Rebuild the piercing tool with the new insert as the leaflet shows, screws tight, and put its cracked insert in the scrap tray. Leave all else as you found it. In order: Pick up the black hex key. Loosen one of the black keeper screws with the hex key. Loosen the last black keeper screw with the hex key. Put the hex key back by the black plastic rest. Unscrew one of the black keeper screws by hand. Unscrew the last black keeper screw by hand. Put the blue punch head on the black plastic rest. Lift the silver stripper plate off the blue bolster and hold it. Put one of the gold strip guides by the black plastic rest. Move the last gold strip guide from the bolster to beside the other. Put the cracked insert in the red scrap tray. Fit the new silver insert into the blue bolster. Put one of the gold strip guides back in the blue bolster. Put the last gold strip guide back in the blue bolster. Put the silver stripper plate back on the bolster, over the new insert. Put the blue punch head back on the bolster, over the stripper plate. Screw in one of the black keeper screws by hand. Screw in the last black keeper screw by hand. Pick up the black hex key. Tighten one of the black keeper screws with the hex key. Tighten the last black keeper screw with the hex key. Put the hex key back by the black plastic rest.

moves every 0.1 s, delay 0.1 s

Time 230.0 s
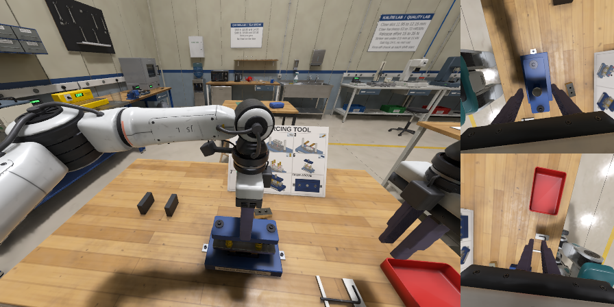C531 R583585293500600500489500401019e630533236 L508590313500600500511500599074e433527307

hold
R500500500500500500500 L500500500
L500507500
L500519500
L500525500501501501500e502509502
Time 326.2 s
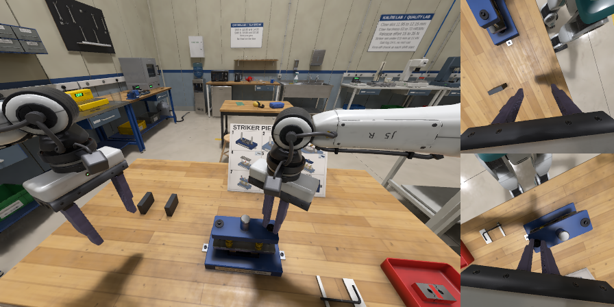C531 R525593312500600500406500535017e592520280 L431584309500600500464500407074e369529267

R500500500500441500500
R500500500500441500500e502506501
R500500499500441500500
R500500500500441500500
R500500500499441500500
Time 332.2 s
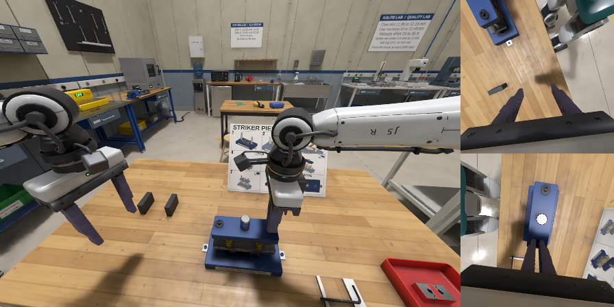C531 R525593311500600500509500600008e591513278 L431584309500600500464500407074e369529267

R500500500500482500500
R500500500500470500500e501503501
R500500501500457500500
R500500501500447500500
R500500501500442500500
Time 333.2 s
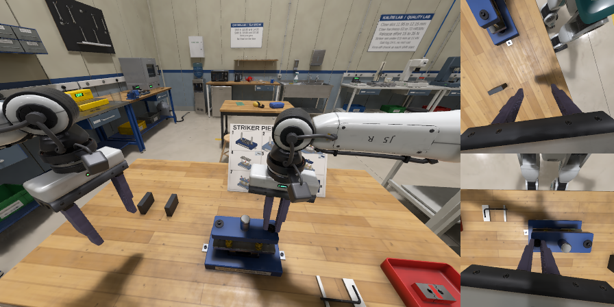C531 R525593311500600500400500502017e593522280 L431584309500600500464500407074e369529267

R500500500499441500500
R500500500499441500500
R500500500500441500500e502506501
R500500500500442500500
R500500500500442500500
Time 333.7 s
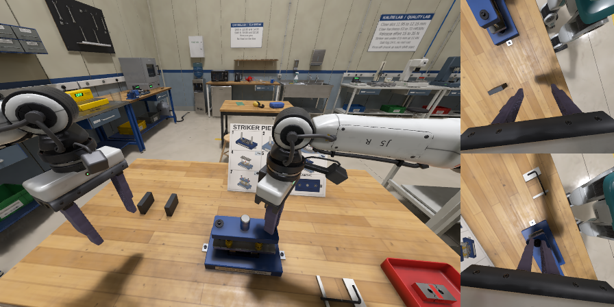C531 R525593311500600500454500411017e593526281 L431584309500600500464500407074e369529267

R500501500500441500500
R500500500500441500500
R500500500499441500500e500505501
R500500500499441500500
R500500500500441500500
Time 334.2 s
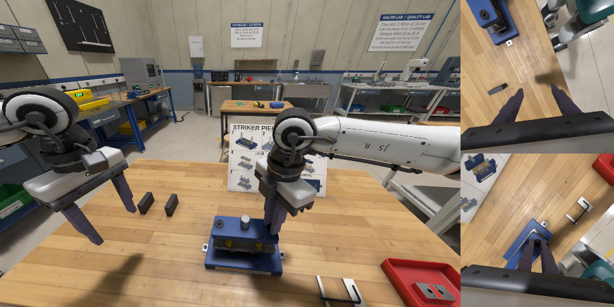C531 R525593312500600500567500426017e594530282 L431584309500600500464500407074e369529267

R500500500500441500500
R500500500500441500500
R499500500500441500500e499502501
R500501500500441500500
R500500500500441500500
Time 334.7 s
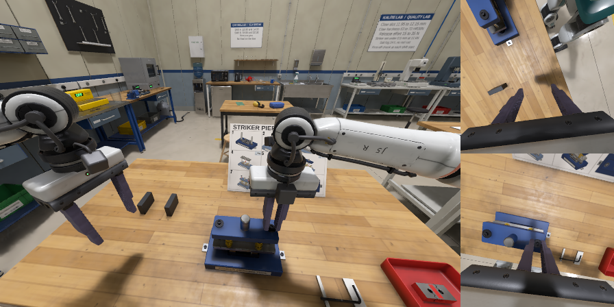C531 R525593312500600500599500517017e594533283 L431584309500600500464500407074e369529267

R500500500500443500500
R500500500500453500500
R500500500500466500500
R500500500500482500500
R500500500500494499500
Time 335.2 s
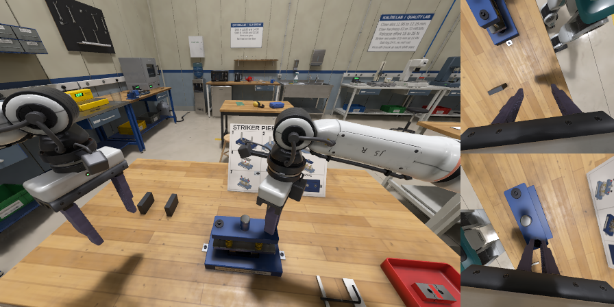C531 R525593312500600500552500585017e594536283 L431584309500600500464500407074e369529267

hold
hold
R500500500500503500483
R500500500500508501500
R500500500500518500500
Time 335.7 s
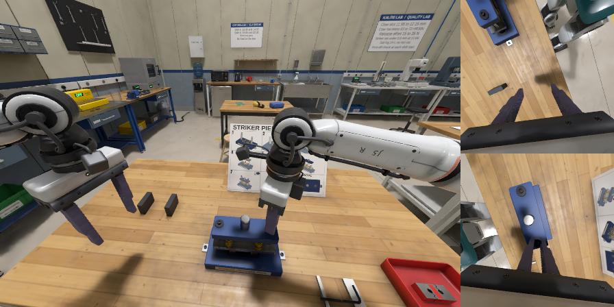C531 R525593312500600500555500583014e593535283 L431584309500600500464500407074e369529267

R500500500500529500500
R500500500500543500500e500493499
R500500500500554500500
R500500500500558500500
R500500500500559500500
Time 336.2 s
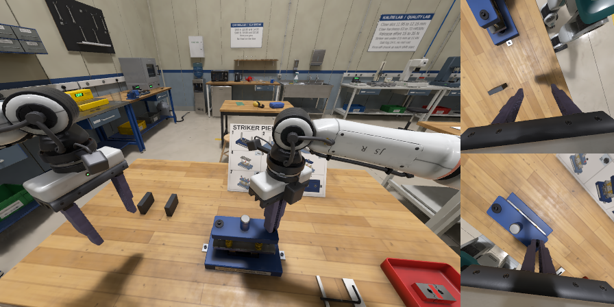C531 R525593312500600500596500526008e594533283 L431584309500600500464500407074e369529267

R500500499500559500500
R499500499500559500500
R499500500500559500500e499492499
R499500500500559500500
R499500500500559500500
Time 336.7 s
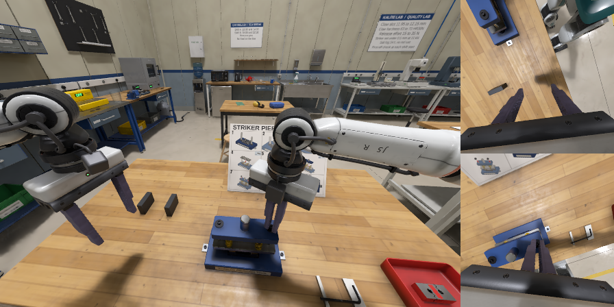C531 R525593312500600500558500418008e594530282 L431584309500600500464500407074e369529267

R499500500500558500500
R499500500500558500500e500491498
R499500500500559500500
R499500500500559500500
R499500501500559500500
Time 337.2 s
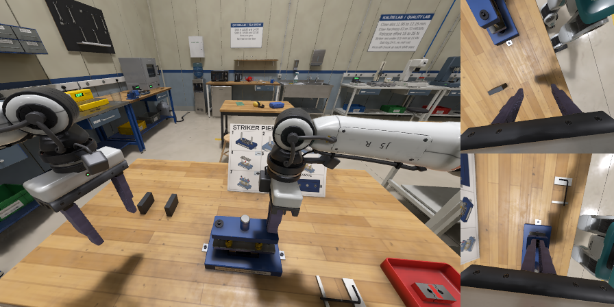C531 R525593311500600500463500407008e593526281 L431584309500600500464500407074e369529267

R499500501501559500500
R499500501501559500500e498490498
R499500501501559500500
R499500501500559500500
R499500501500559500500
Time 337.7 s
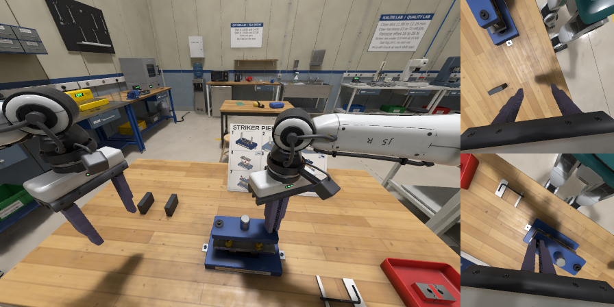C531 R525593311500600499400500503008e593522280 L431584309500600500464500407074e369529267

R499500501501559500500
R500500501501559499500e497487497
R500500501500559499500
R500500501500559500500
R500500501500557500500
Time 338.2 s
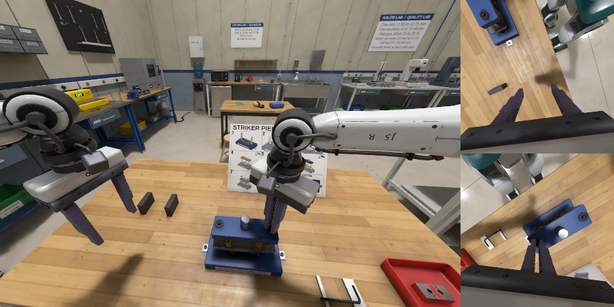C531 R525594311500600500449500586008e592517279 L431584309500600500464500407074e369529267

R500500501500547500500
R500500501500534499500
R500500501500519499500
hold
hold
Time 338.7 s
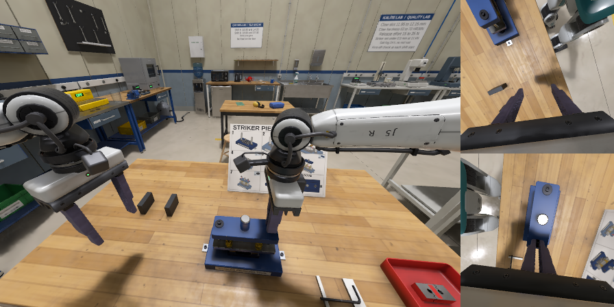C531 R525594312500600500511500599008e591514278 L431584309500600500464500407074e369529267

hold
R500500500500497500510
R500500500500492500508
R500500500500482500500
R501500500500470500500e502503500
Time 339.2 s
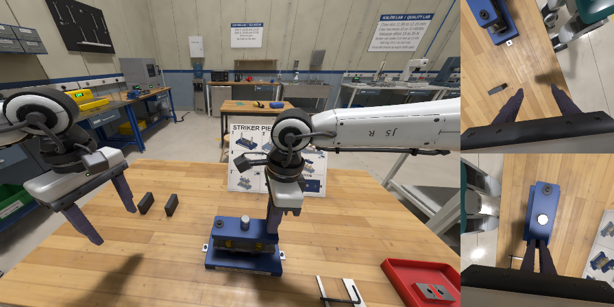C531 R525594311500600500502500600018e591515279 L431584309500600500464500407074e369529267

R501500500500457500500
R500500500500447500500
R500500500500442500500
R500500500500441500500
R500501500500441500500
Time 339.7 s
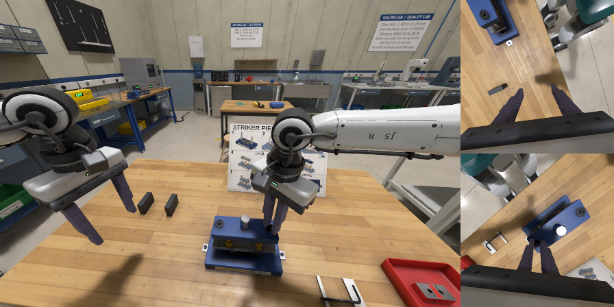C531 R525593312501600500423500563016e592519280 L431584309500600500464500407074e369529267

R500500500500441500500e502508502
R500500500499441500500
R500500500499441500500
R500501500500441500500
R500500500500441501500e501506501
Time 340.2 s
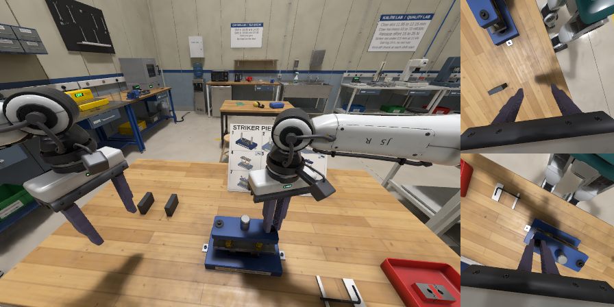C531 R525594312500600500414500449016e593525281 L431584309500600500464500407074e369529267

R500500500500441500500
R500500500500442500500
R500500500500441500500
R500500500500441500500
R500500500500441500500
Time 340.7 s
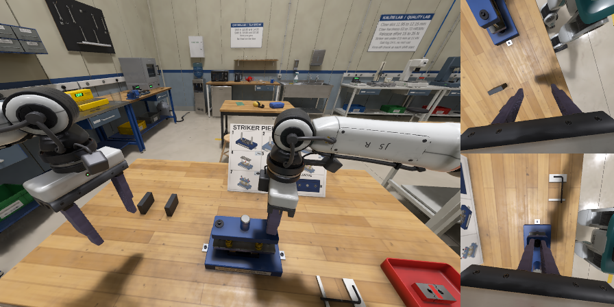C531 R525593312500600500497500400016e594529282 L431584309500600500464500407074e369529267

R500500500499441500500e500504501
R500500500499441500500
R500500500500441500500
R500501500500441500500
R500500500500442500500
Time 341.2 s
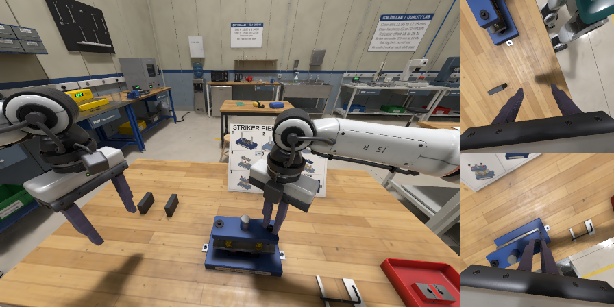C531 R525594312500600500593500463016e594532282 L431584309500600500464500407074e369529267

R500500500500442500500
R500500500500441500500e498501501
R500500500500441500500
R500500500500443500500
R500500500500453500500
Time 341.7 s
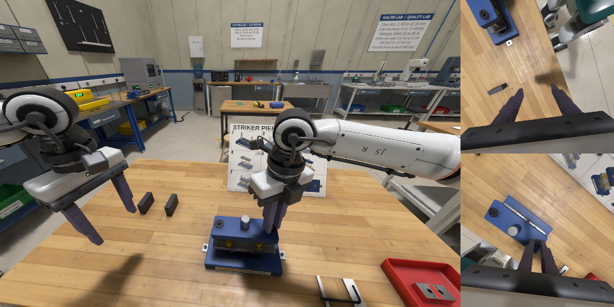C531 R525593312500600500582500557016e594534283 L431584309500600500464500407074e369529267

R500500500500466500500
R500500500500481500500
hold
hold
hold
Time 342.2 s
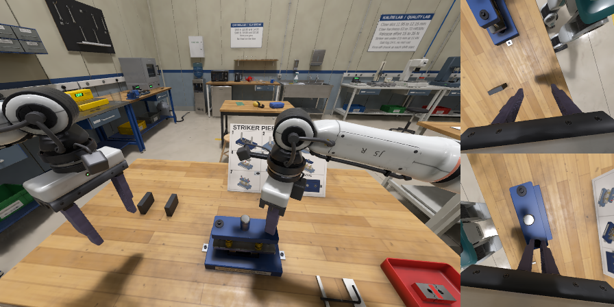C531 R525593311500600500550501586016e594536283 L431584309500600500464500407074e369529267

R500500500500503500483
R500500500500507500500
R500500500500518499500
R500500500500530499500
R500500500500543500500
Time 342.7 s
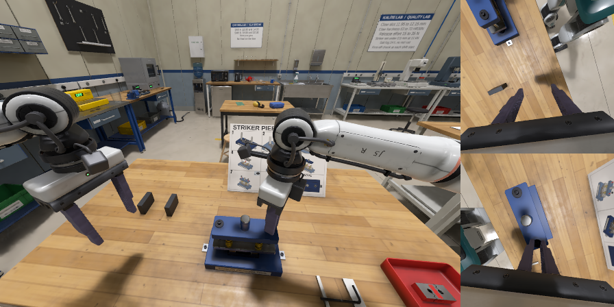C531 R525593312501600500572500570008e593535283 L431584309500600500464500407074e369529267

R500500500501553500500e502493498
R500500500501558500500
R500500500500559500500
R500500500500559500500
R499500500500559500500
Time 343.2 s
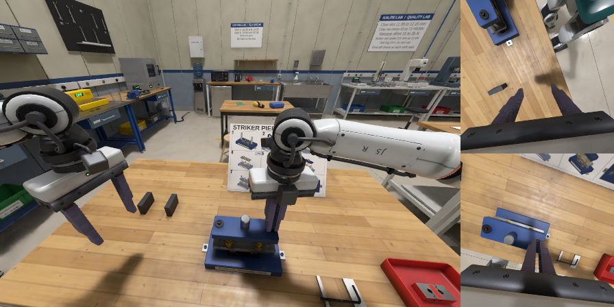C531 R525593312501600500598499483007e594532283 L431584309500600500464500407074e369529267

R499500500500559500500e500494499
R499500500500559500500
R499500500500559500500
R499500500501559500500e501492498
R499500500501559500500
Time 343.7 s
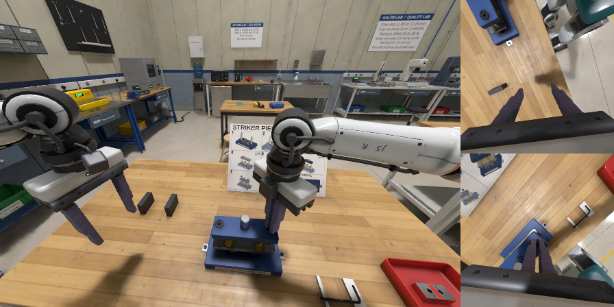C531 R525594311501600500517499401007e593529282 L431584309500600500464500407074e369529267

R499500500501559501500
R499500500500559501500
R499500501500558500500e499491498
R499500501500558500500
R499500501501559500500
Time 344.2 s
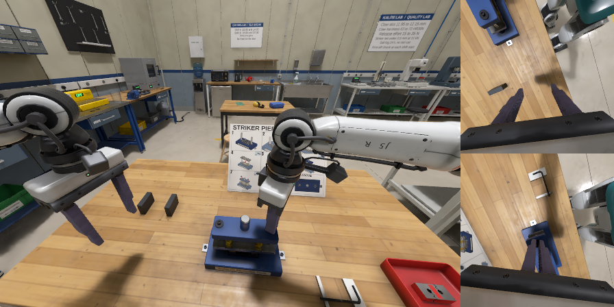C531 R525594311500600499420500440007e593525281 L431584309500600500464500407074e369529267

R499500501501559500500
R499500501501559500500
R499500501500559500500e499489497
R500500501500559500500
R500500501501559499500
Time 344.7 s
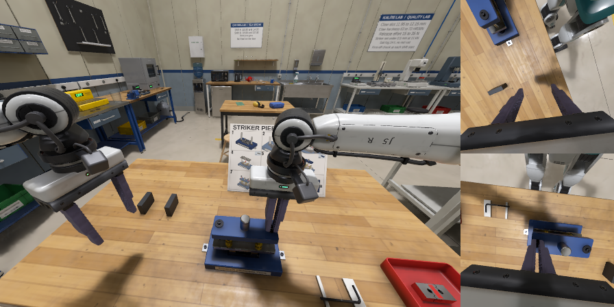C531 R525594311500600499407500535007e593520280 L431584309500600500464500407074e369529267

R500500501501559499500
R500500501500559500500
R500500501500557500500e496488497
R500500501500547500500
R500500501500535500500
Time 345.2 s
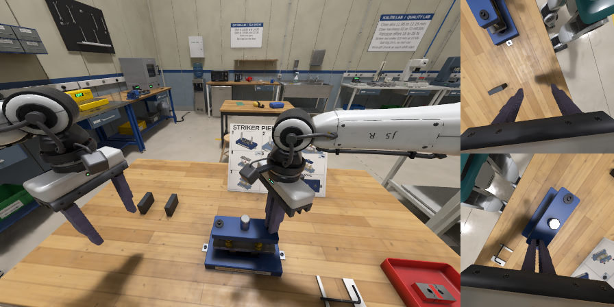C531 R525594311500600500487500599007e591515279 L431584309500600500464500407074e369529267

R500500500500519500500
hold
hold
R500500500500500500522 L500500500500500500460
L500500500500500500460
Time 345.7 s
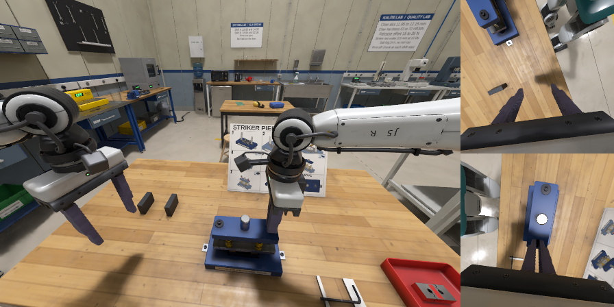C531 R525594311500600500511500599007e591514278 L431584309500600500464500407074e369529267

L500500500500500500460
L500500500500500500460
L500500500500500500474
hold
hold
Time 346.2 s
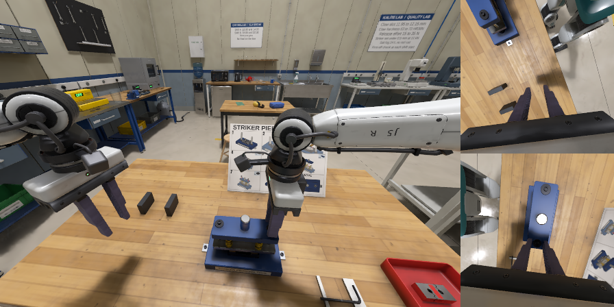C531 R525594311500600500511500599029e591514278 L431584309500600500464500407034e369529267

hold
R500498500500499500500 L501500500
R502486499500496500500 L506500501500499500500
R504476497500490500500 L512500502
R510482494500478500500 L519500502500498500500
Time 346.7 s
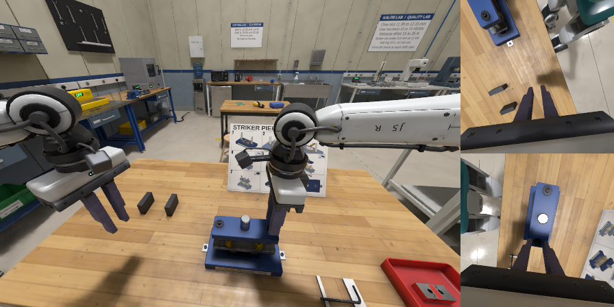C531 R526588311500600500503500600029e592512277 L434584309500600500465500406020e371528269

R514493490500466500500 L523500503500497500500
R516500488500460500500 L526499503500497500500
R516502488500459500500 L528499503500497500500
R516502488500460499500 L528500503500497500500
R516501488500460499500 L528500503500496500500
